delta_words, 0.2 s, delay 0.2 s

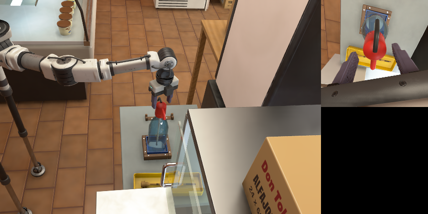R 77 876 901, 0 100 0, 84 0 54, 64. Camera 1196, 6 71 71, 100 -8 0

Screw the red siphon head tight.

R up 22 ccw 53
